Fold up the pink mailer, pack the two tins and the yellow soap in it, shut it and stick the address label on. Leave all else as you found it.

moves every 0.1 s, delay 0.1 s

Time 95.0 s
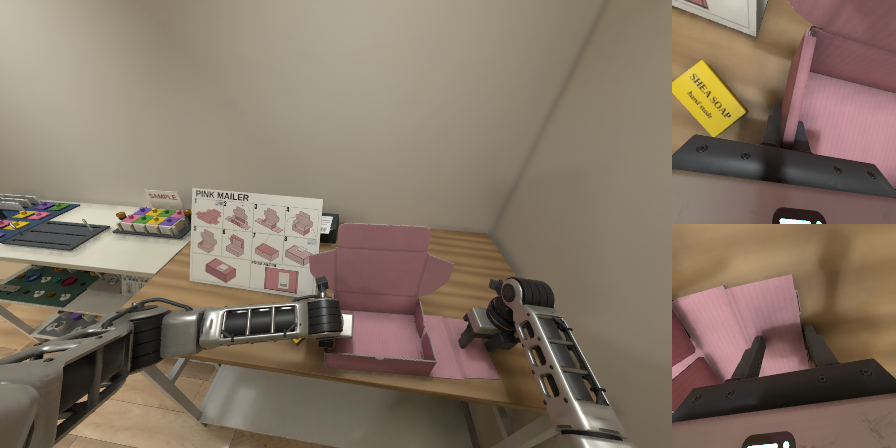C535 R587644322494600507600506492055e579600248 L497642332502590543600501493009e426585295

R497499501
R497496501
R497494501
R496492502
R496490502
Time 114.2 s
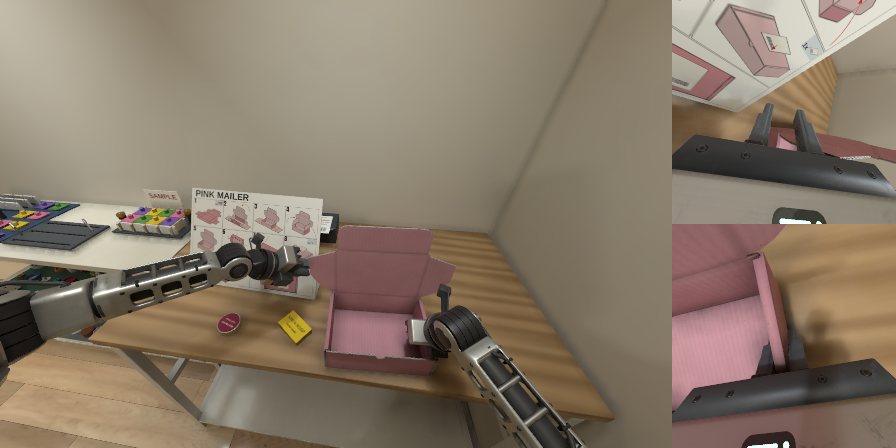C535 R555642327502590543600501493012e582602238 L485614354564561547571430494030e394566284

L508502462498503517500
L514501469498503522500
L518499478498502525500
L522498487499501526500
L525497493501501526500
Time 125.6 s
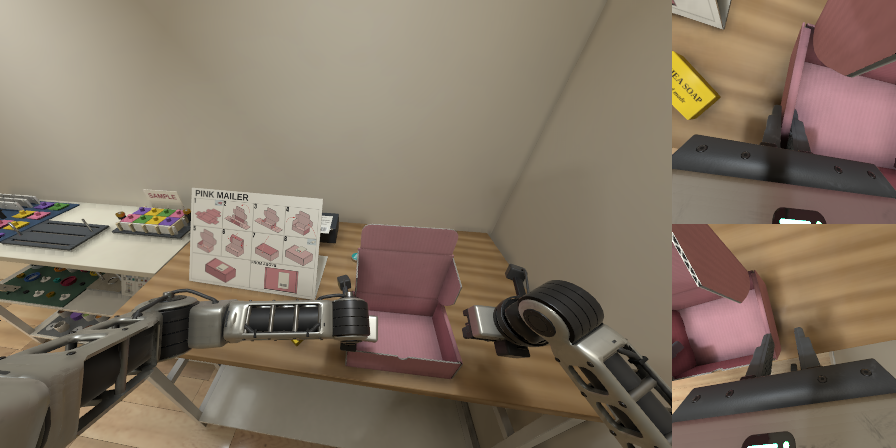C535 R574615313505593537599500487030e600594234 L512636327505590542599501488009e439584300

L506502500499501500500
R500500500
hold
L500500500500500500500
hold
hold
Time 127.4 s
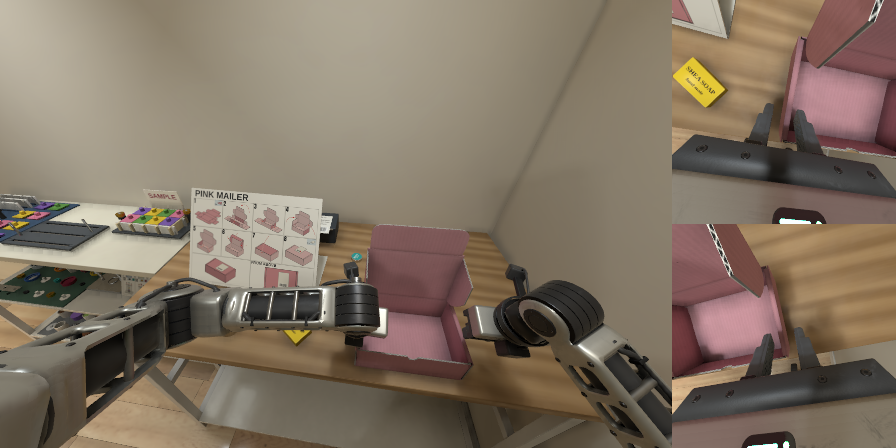C535 R574615313505593537599500487030e600594233 L509618321507591541598501481030e431577303

L455487512496518502500e445475495
L453499513496519502500e443476486
L456513512496518501500
L459525511496517501500
L461532511496517502500
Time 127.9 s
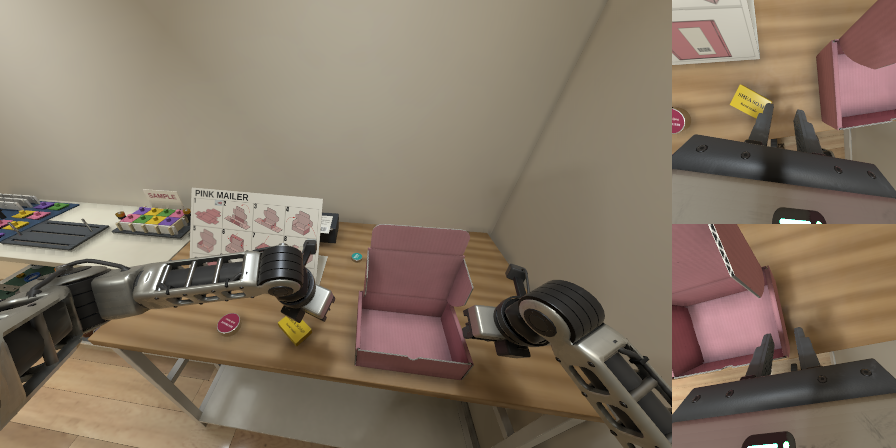C535 R574615313505593537599500487030e600594233 L485617327517594530586501449030e403566294

L463533510497517502500
L475522506498511501500
L490507502
hold
L500500500
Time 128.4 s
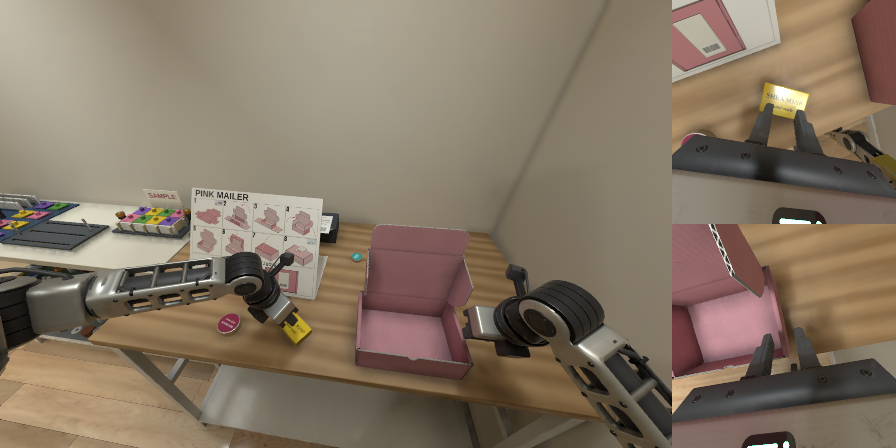C535 R574615313505593537599500487030e600594233 L472628331520595523574500433030e396563289

L500500500500500500540
L500500500500500500540
L500500500500500500540
L500500500500500500540
L500500500500500500538
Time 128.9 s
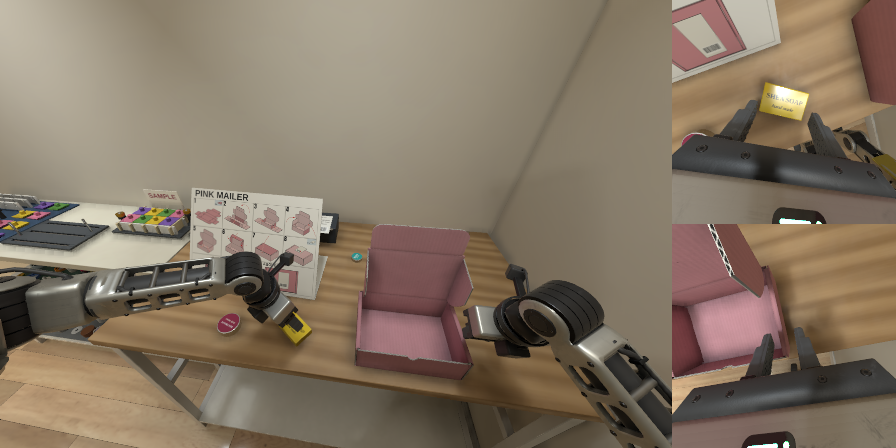C535 R574615313505593537599500487030e600594233 L472628331520595523574500433086e396563289

hold
hold
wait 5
L500500498
hold
hold
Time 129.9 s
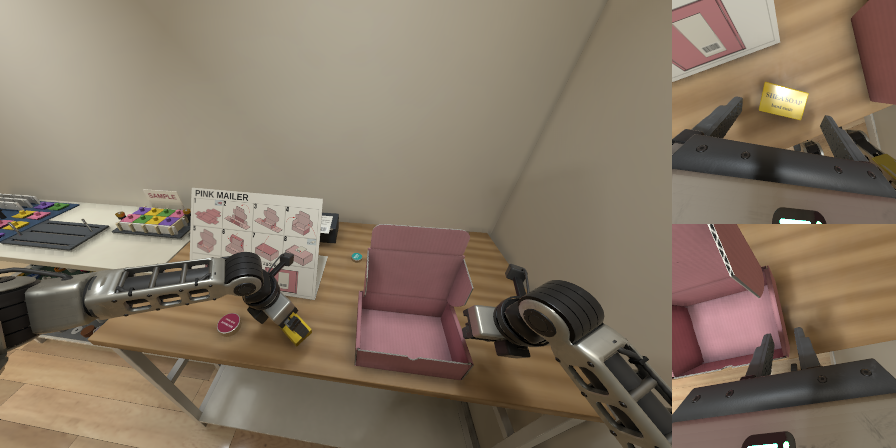C535 R574615313505593537599500487030e600594233 L472628330520595523574500433109e396563289

L500500500
hold
L500501500
L502513501500501500500
L504529503500503500500
L505534504
L505529504
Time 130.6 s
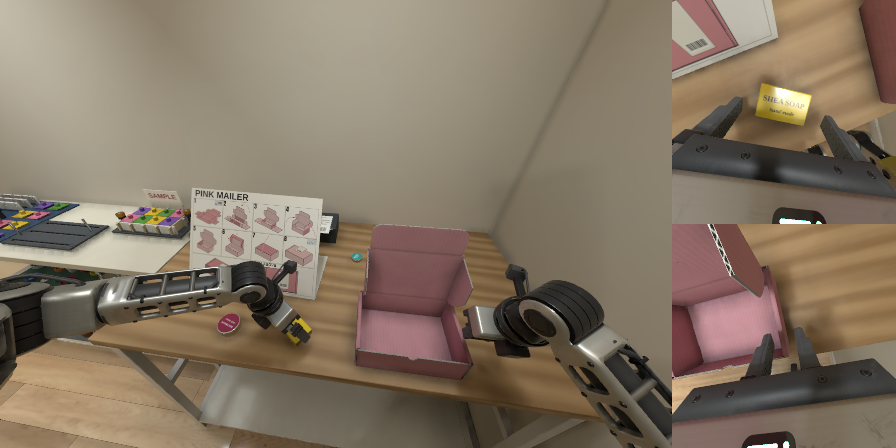C535 R574615313505593537599500487030e600594233 L473638331521595522572500431109e399567289

L503517502
hold
hold
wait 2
L500500501
L500499501
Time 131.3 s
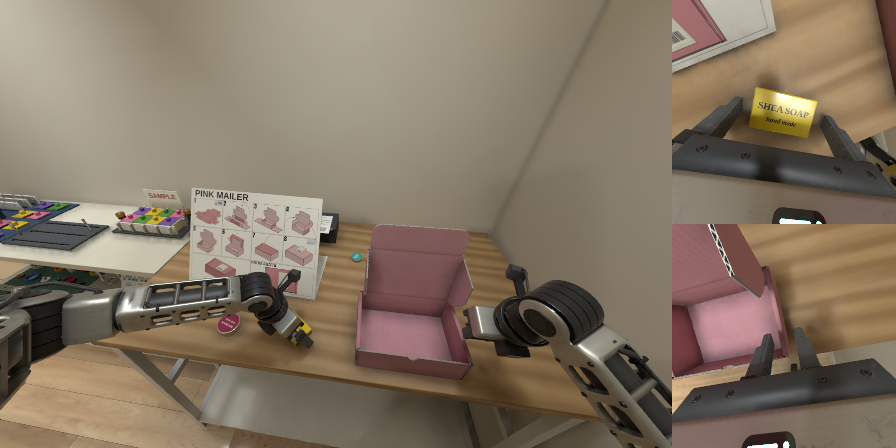C535 R574615313505593537599500487030e600594233 L474642332521595522572500431109e400570289

L500499501
hold
hold
L500500500500500500460
L500500500500500500460
L500500500500500500460
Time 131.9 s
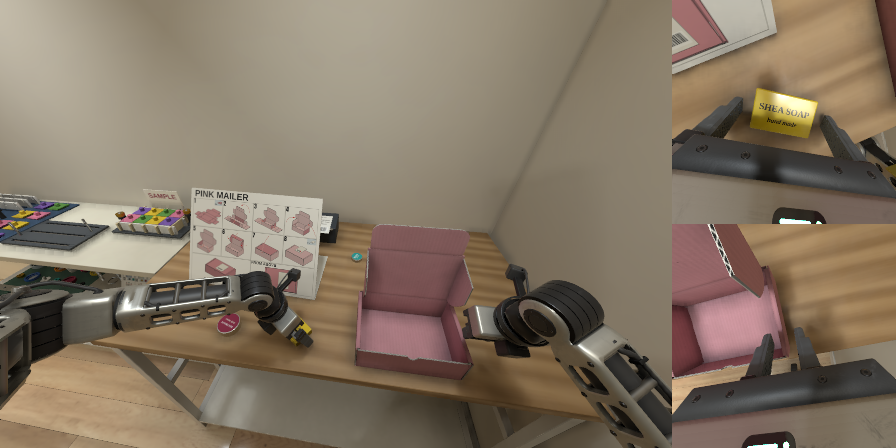C535 R574615313505593537599500487030e600594233 L474642332521595522572500431081e400569289

L500500500500500500490
L500500500500500500490
L500500500500500500490
L500499500
L499490498
L498479497
R500500500 L497473497
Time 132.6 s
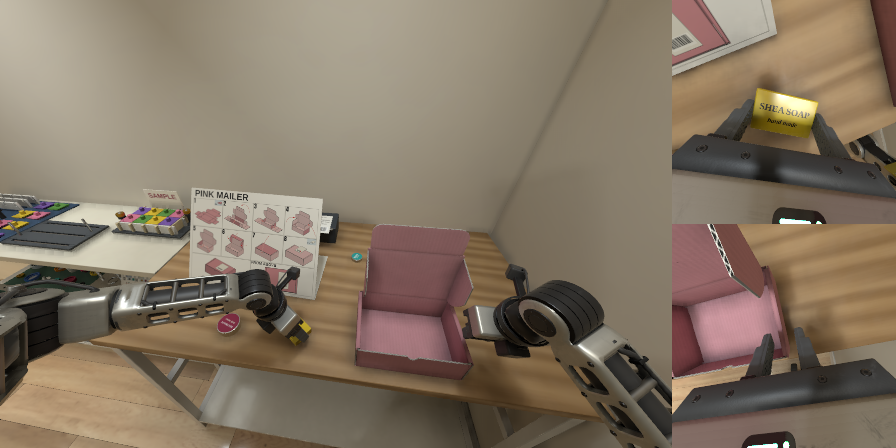C535 R574615313505593537599500487030e600594233 L473637331521595522572500431079e399567289

L497473497e492485501
L498482498
L499493499
L500499500
hold
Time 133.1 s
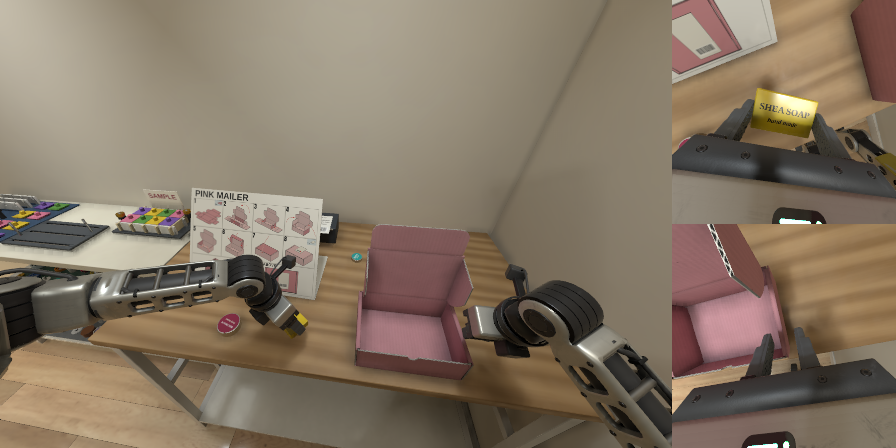C535 R574615313505593537599500487030e600594233 L473630331521595522572500431079e397563289

hold
hold
hold
L500501500
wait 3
L505478498500495500500
L512460494500489500500
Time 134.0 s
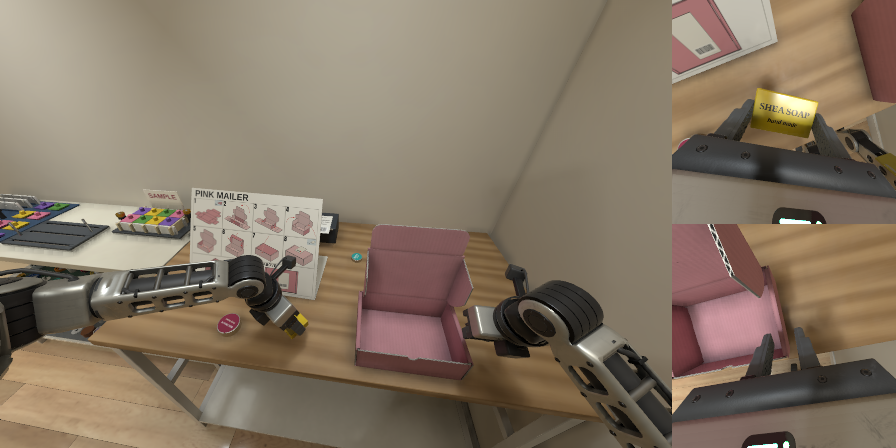C535 R574615313505593537599500487030e600594233 L473629330520595522573500432079e397563290

L527468486500487500500
L541487479500488500500
L547497477500489500500
L548499476500489500500
L548500476500489500500e553521517
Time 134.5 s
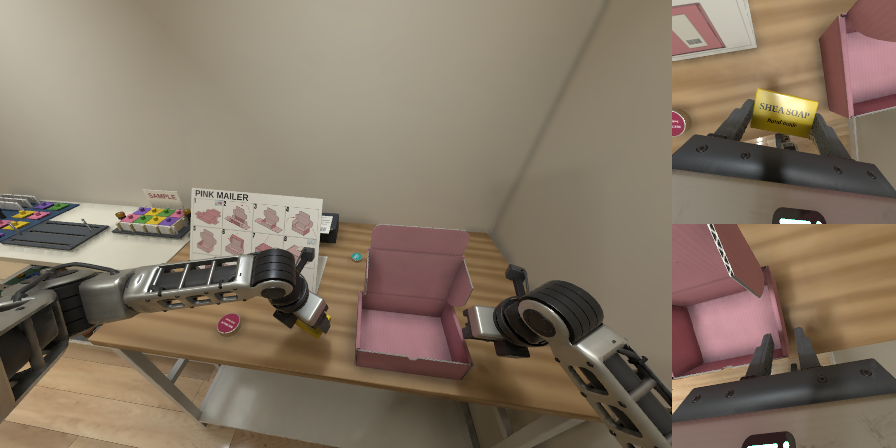C535 R574615313505593537599500487030e600594233 L492618321515595527587500450079e415572299

L548501476500489500500e556518513
L549501480500489500500e559516508
L549500487500488500500
L546500506500488500500
L542500526500488499500
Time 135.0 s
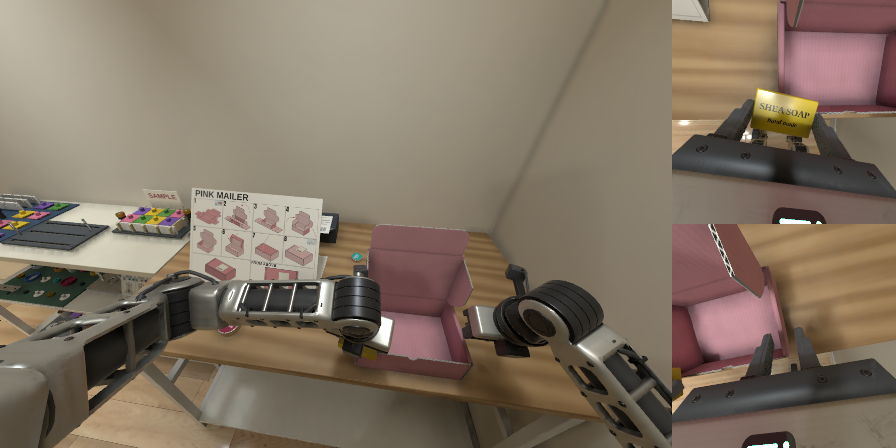C535 R574615313505593537599500487030e600594233 L519618312508595529596501471079e447579304

L538500537500488499500
L533500538500490499500
L519500525501494499500
L506500509
hold
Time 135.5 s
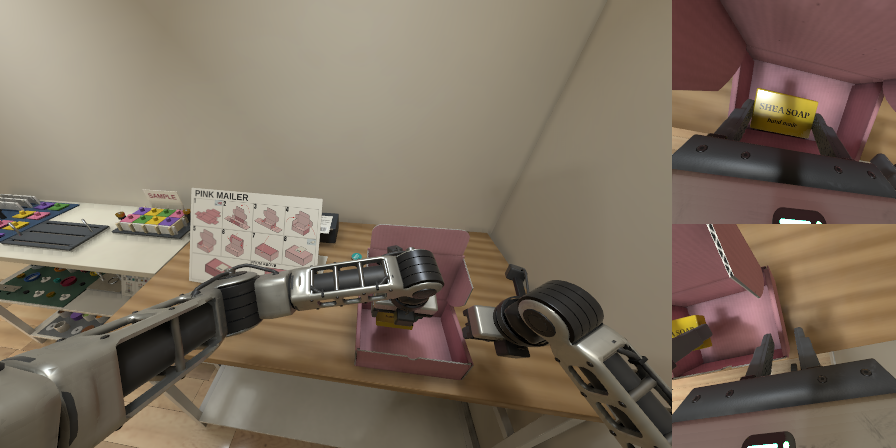C535 R574615313505593537599500487030e599594233 L535619327503595530599501489079e462576304

hold
hold
hold
hold
L500518504
L500537507e499508495
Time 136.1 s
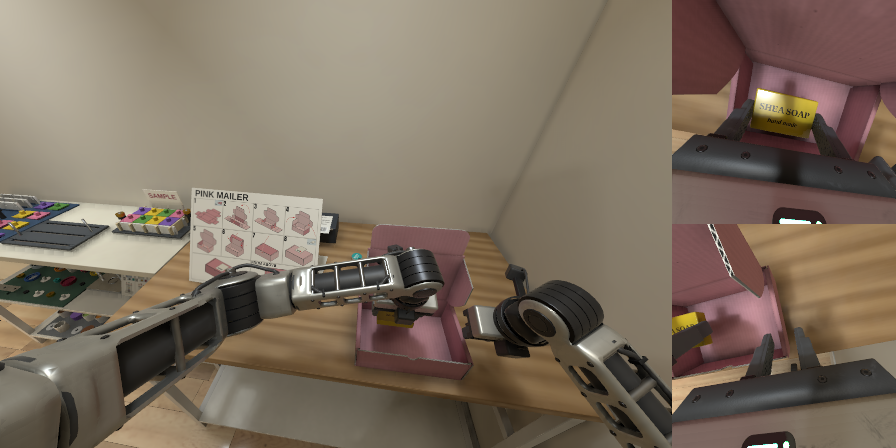C535 R574615313505593537599500487030e600594233 L535619328504595531599500488079e462577304

L500543507
L500541506
L500532504
L500522503
L501511502
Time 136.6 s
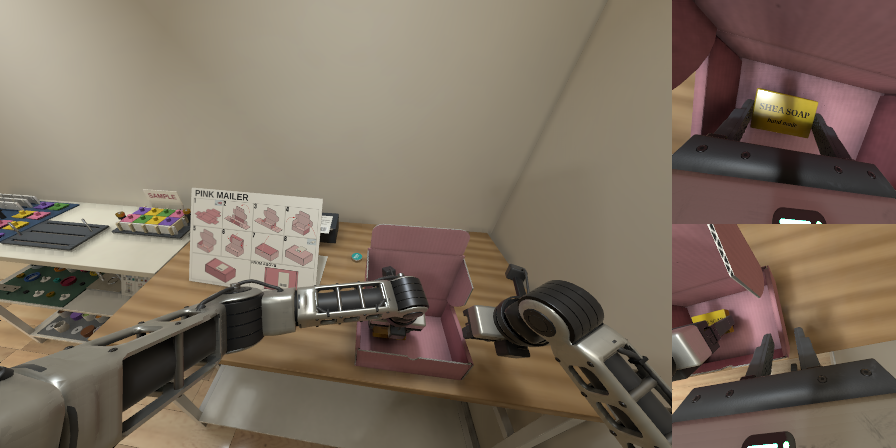C535 R574615313505593537599500487030e600594233 L535640331503595531599500488079e463582300

hold
L500502500
hold
L500500500
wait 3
L500500500500500500513
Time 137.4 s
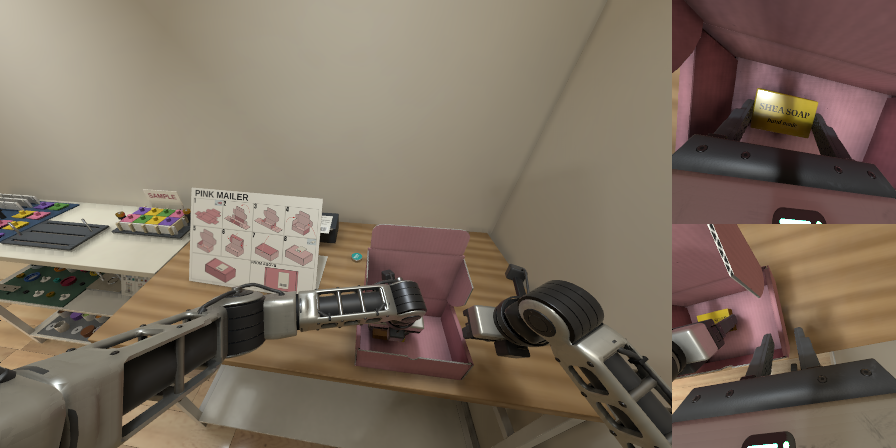C535 R574615313505593537599500487030e600594233 L535641331503595531599500488079e463582300

hold
hold
hold
L500499500
L500479497
L499454493
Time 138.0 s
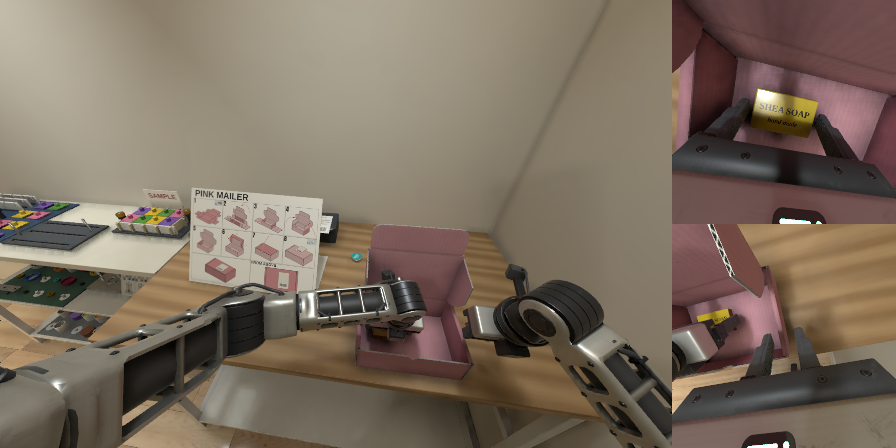C535 R574615313505593537599500487030e600594233 L535638331503595531599500488092e462581300

L493444488
L485447485e487487512
L470461480e474493509
L455476474
L446484471e452498502
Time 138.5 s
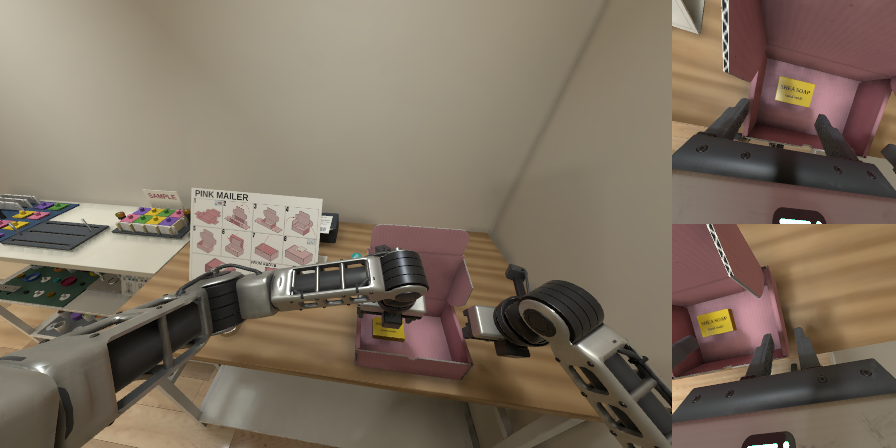C535 R574615313505593537599500487030e600594233 L522613321504595531599500488092e450577305

L445487471e449483507
L443491476499500501500e446480503
L440495483e441486492
L439503496e437488482
L440512509e434483475
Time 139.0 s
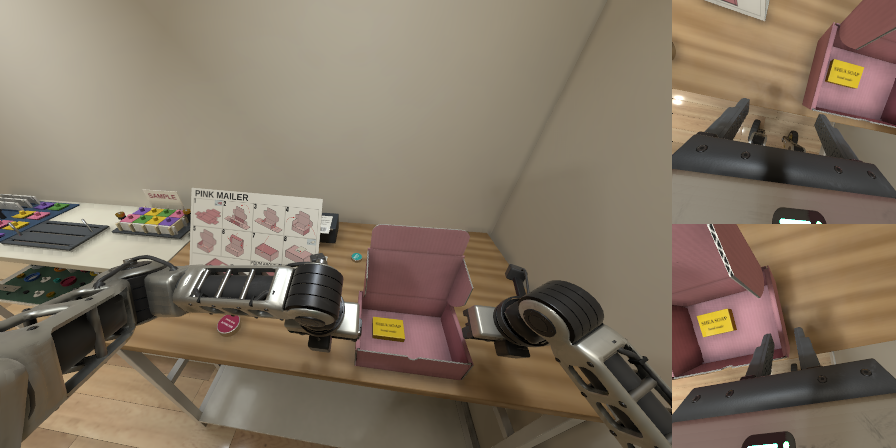C535 R574615313505593537599500487030e600594233 L491610311504595531599500488092e418570302

L442516517e437481468
L443516519e444480463
L442517520e451475462
L442517520e459470464
L443517520
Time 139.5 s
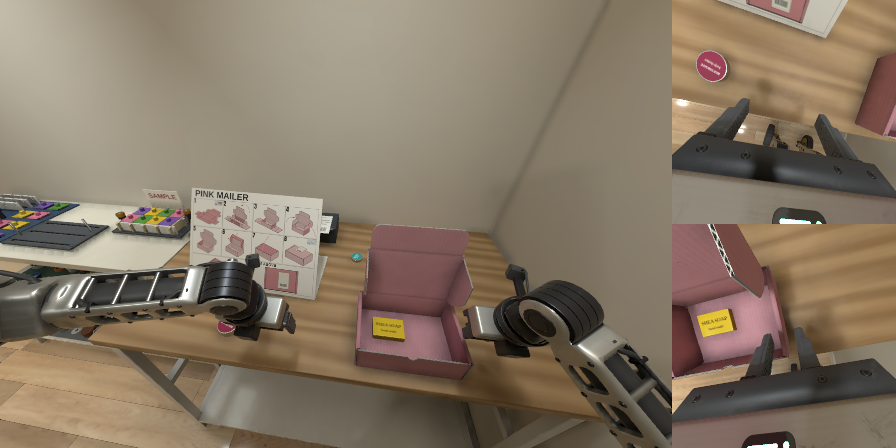C535 R574615313505593537599500487030e600594233 L458619321503595530599500488092e389557283

L443517520
L443516520
L444516520
L463511513
L486503504
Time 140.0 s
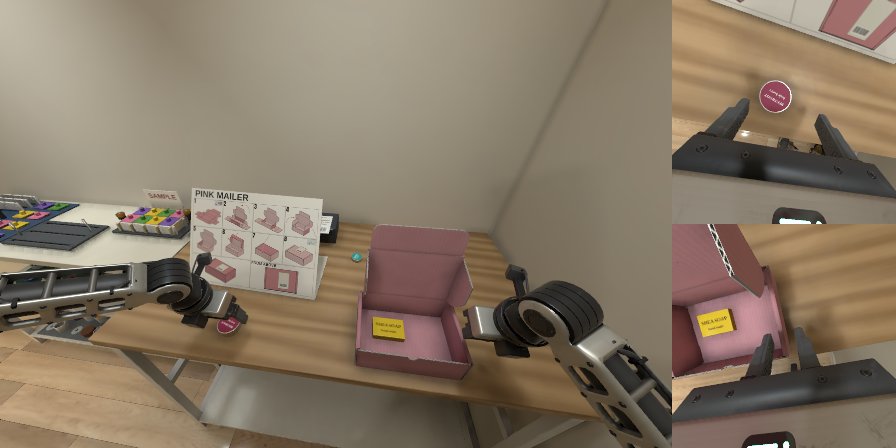C535 R574615313505593537599500487030e600594233 L430628331503595530599500488092e379545270

L499500500
hold
hold
hold
hold
L501518504501501499500
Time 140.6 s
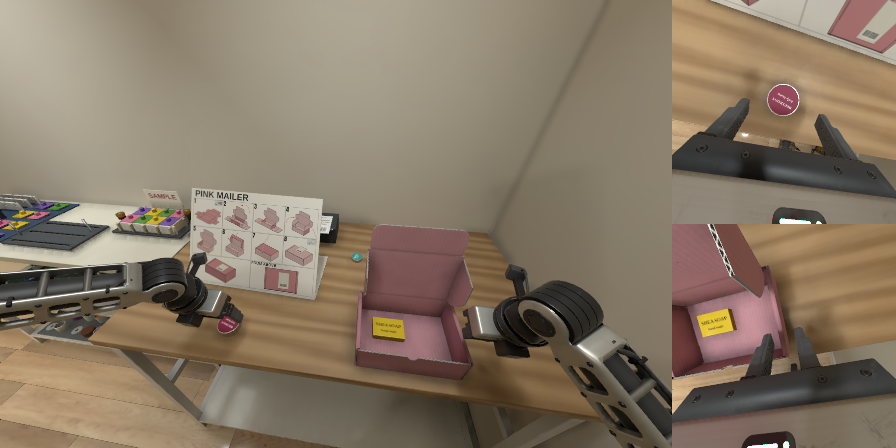C535 R574615313505593537599500487030e600594233 L430628331503595530599501488092e379545270

L501534508
L501535508
L501527506
L501515503
L500505501
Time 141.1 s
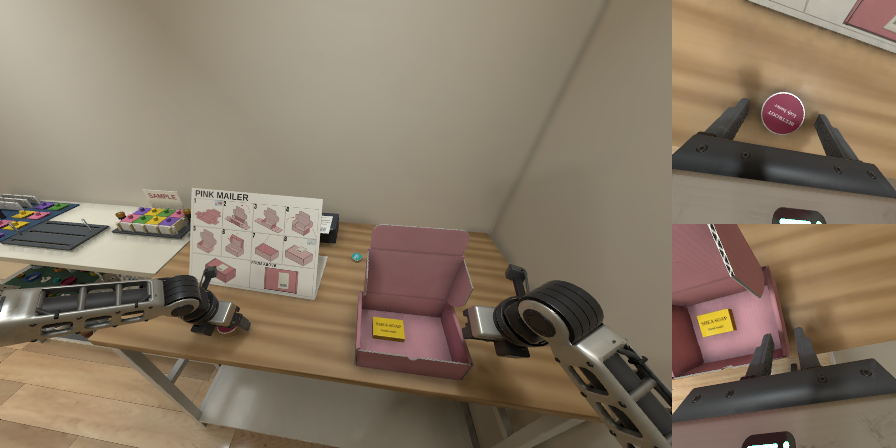C535 R574615313505593537599500487030e600594233 L430643334504595531599500487092e383553274

hold
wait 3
L500499500
L500499501
L500499501
hold
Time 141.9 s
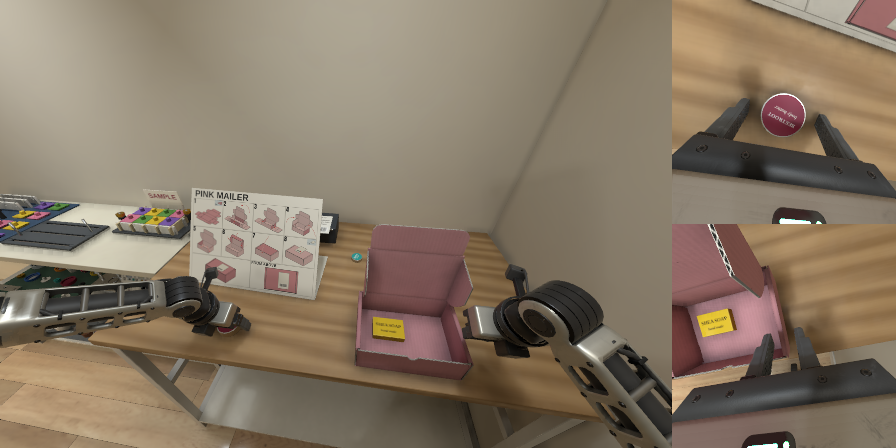C535 R574615313505593537599500487030e600594233 L430642334504595531599500487092e383553274

hold
L500500500500500500460
L500500500500500500460
L500500500500500500460
L500500500500500500490
L500500500500500500490
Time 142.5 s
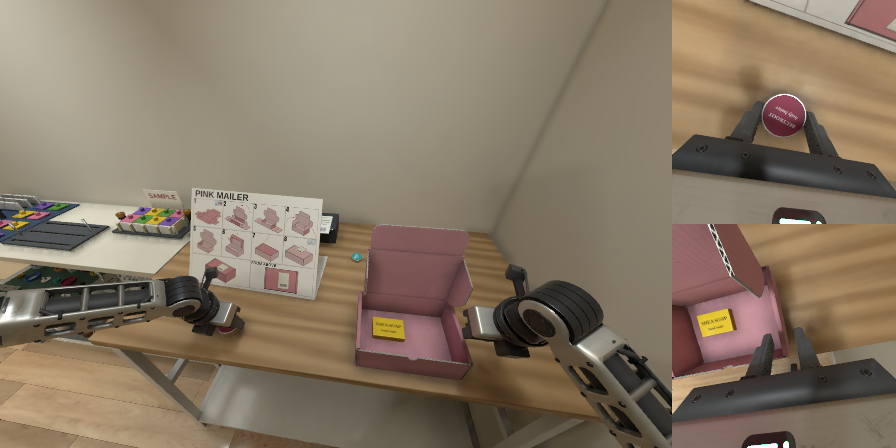C535 R574615313505593537599500487030e600594233 L430642334504595531599500487056e383553274

L500500500500500500490
L500494499
L499482497
L499474496
L499472495
L500479496
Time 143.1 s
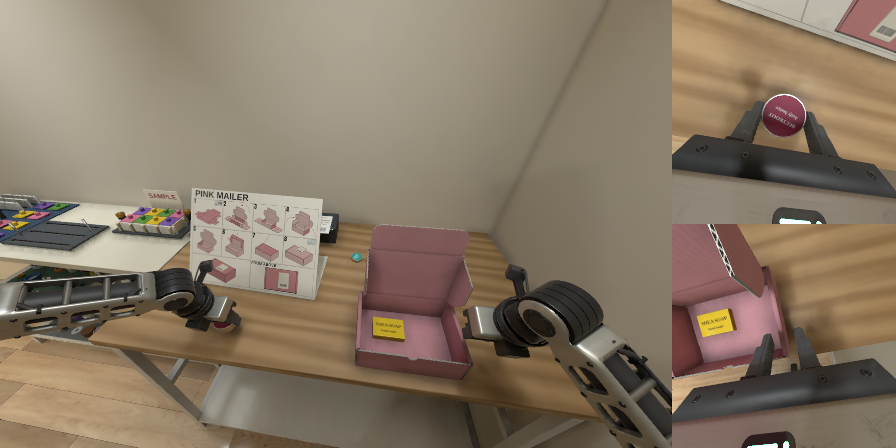C535 R574615313505593537599500487030e600594233 L430633333504595531599500487056e380548272

L500490499
hold
L500500500
hold
B500500496
B500500483
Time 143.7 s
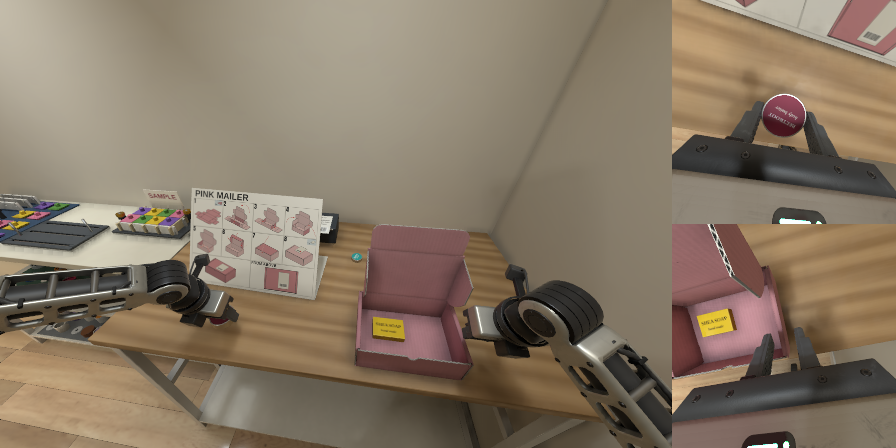C535 R574615313505593537599500487030e600594233 L430630332504595531599500487056e380546271

B500500466
R501500499 L501500500 B500500451
L501500501 B500500441
L501500501 B500500438
R501500500 B500500441
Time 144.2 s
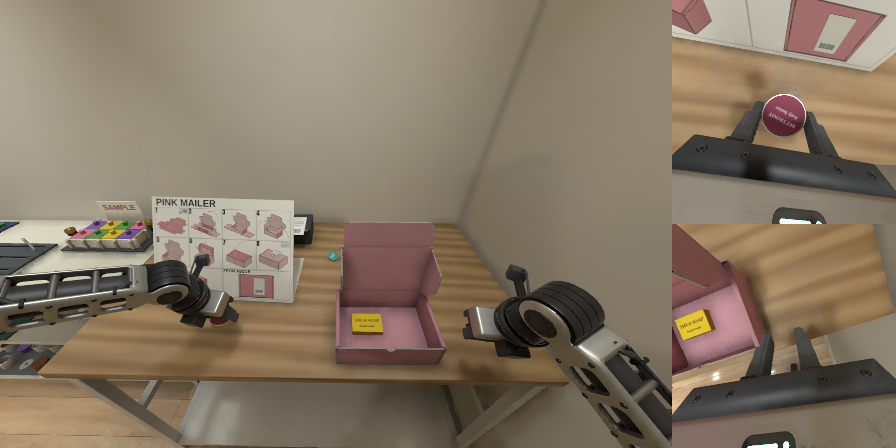C535 R574615313505593537599500487030e600594231 L430630332504595531599500487056e381547274

B500500449
R500500500 B500500462
B500500480
R499500501 L499500499
R498500501 L498500499
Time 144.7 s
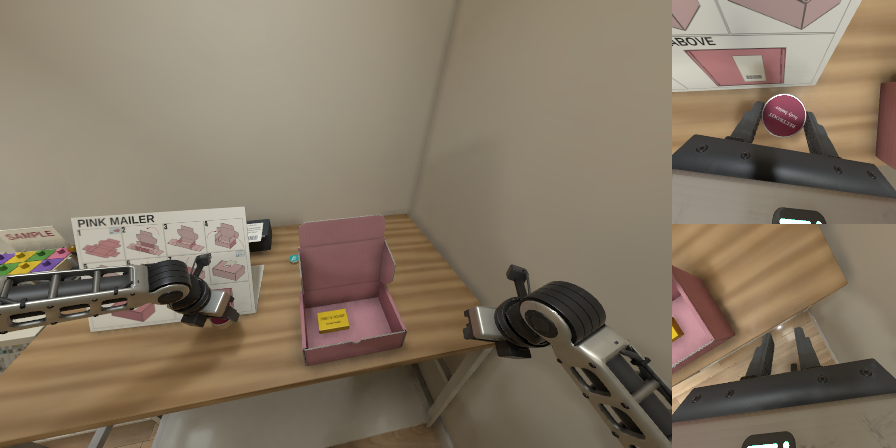C535 R574615313505593537599500487030e600594233 L430630332504595531599500487056e380547271

hold
hold
hold
L523492493500501500500
L547484486500503500500
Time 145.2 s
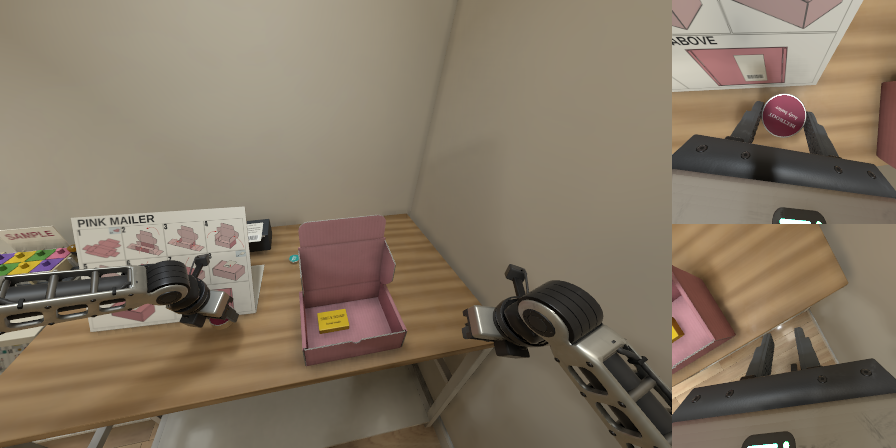C535 R574615313505593537599500487030e600594233 L434629331505595531599500486056e381547272

L556481484500504500500
L555481485500504500500
L553482485500503500500
L553481485500503500500
L554481484499504500500e535523532
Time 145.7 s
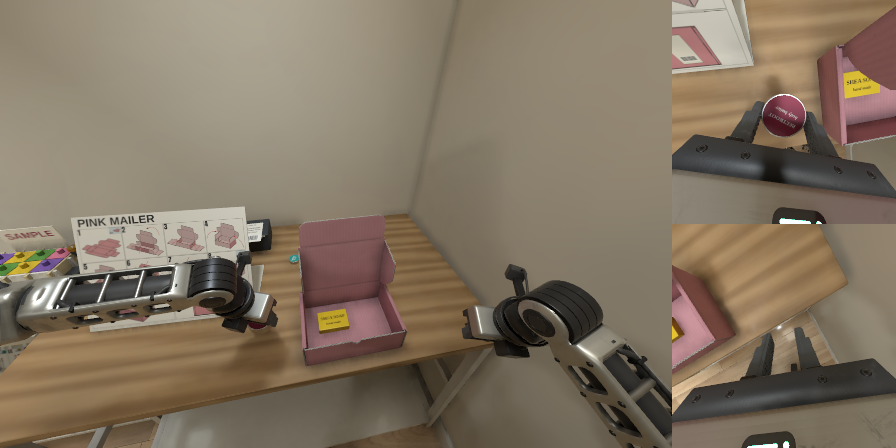C535 R574615313505593537599500487030e600594233 L464618323506595531598500480056e392561285

L555482485499504500500e542521534
L555484489500503500500
L555488495500503500500
L552496510500504500500
L549505524500504500500
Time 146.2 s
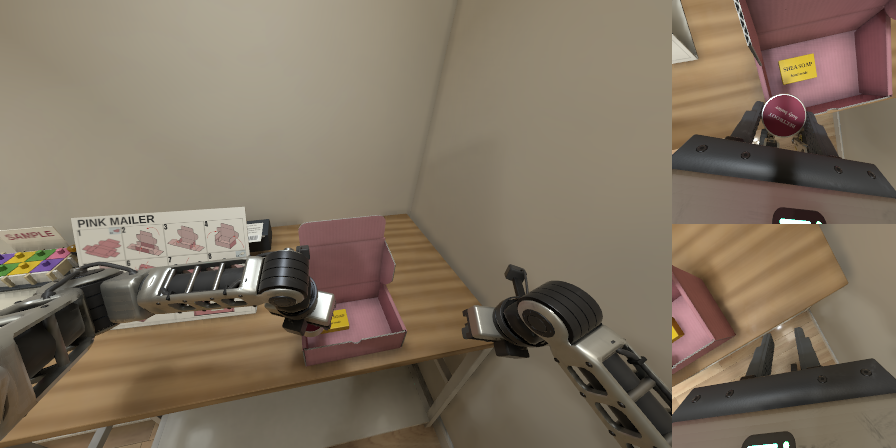C535 R574615313505593537599500487030e599594233 L494611320508595530596501473056e418571302

L547510533500504499500
L545512537500504499500
L543513538500503499500e541497511
L540512536501503499500
L524507522
